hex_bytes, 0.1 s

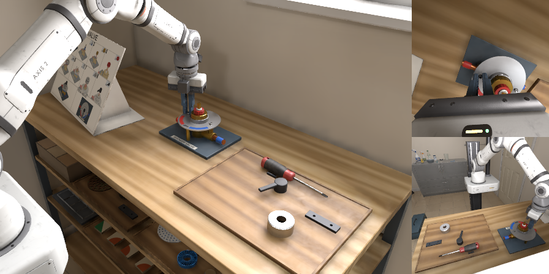R -61 557 1083, 0 100 1, 96 0 -28, 9. Base. Camera 639, 0 52 85, 100 1 0

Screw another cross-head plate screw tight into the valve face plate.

80080080080280072BC81800800800
